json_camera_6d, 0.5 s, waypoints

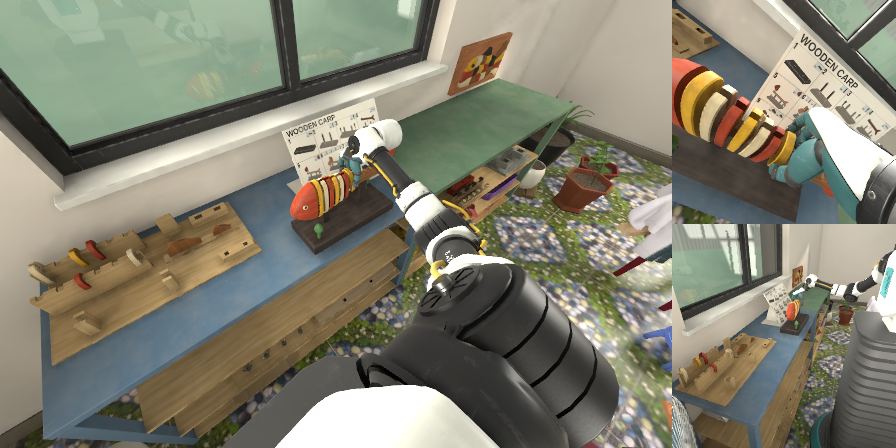R 42 -149 865, -3 67 74, -60 -60 53, 28, tips 15 17 124, 15 75 125, 6 45 63, -10 43 56, -22 42 51. Base. Head -43 49. Camera 740, 0 -65 -76
{"arm": {"position": [0.042, -0.149, 0.865], "rotation": [-0.800, 0.428, -0.421, -0.599, -0.604, 0.525], "gripper": 0.028, "thumb": [0.015, 0.017, 0.124], "index": [0.015, 0.075, 0.125], "middle": [0.006, 0.045, 0.063], "ring": [-0.010, 0.043, 0.056], "little": [-0.022, 0.042, 0.051]}, "base": [0.000, 0.000, 0.000], "head": [-0.750, 0.855]}

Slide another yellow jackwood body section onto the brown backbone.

{"arm": {"position": [0.038, -0.144, 0.866], "rotation": [-0.800, 0.421, -0.428, -0.599, -0.605, 0.524], "gripper": 0.012, "thumb": [0.016, 0.029, 0.123], "index": [0.016, 0.063, 0.123], "middle": [0.006, 0.045, 0.063], "ring": [-0.010, 0.042, 0.056], "little": [-0.021, 0.042, 0.051]}, "base": [0.000, 0.000, 0.000], "head": [-0.750, 0.855]}
